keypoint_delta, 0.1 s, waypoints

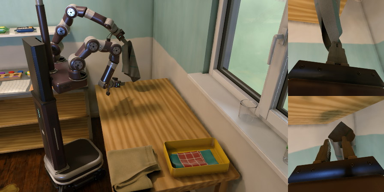R -172 923 1867, 51 35 78, -84 2 54, 33. L -140 634 2017, 51 76 40, -38 -22 90, 3. Base. Camera 1074, 1 49 87, 100 -1 0

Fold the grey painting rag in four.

R497496504504502495505502497 L501499503497505499507500492 B500501500
